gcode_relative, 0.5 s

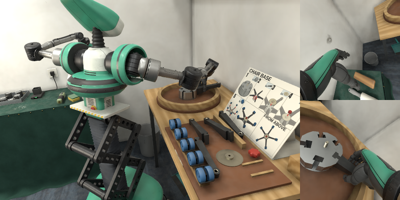R 616 -327 58, 1 -2 -100, 63 78 -1, 49, tips 15 14 124, 21 79 125, 4 78 125, -12 79 122, -28 81 109. L 389 432 272, 1 0 -100, -97 25 -1, 96, tips 15 12 123, 21 -106 124, 4 -106 125, -13 -107 122, -28 -104 102. Base. Camera -699 -872 637, 72 56 -41, 57 -81 -9

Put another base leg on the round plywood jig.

T1 G91 G1 X-6.3 Y25.7 Z50.8 A0.8 B0.0 C-5.9 S49.8
